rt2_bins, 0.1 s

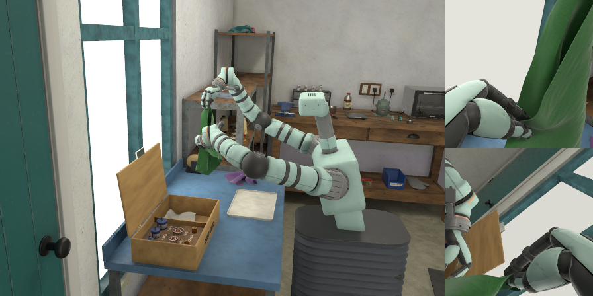R 641 -70 445, 22 31 -92, 41 83 38, 0, tips 9 34 105, 18 39 104, 3 40 106. L 622 -17 283, -22 -77 -60, -96 28 -1, 0, tips 11 -34 106, 19 -43 106, 2 -41 106. Base. Camera 291 1589 758, 16 -95 -28, -98 -17 3

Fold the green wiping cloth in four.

0 130 125 126 129 129 120 255 128 128 128 128 128 128 128 128 128 130 130 128 133 125 130 255 128 128 128 128 128 128 128 128 128 128 128 128
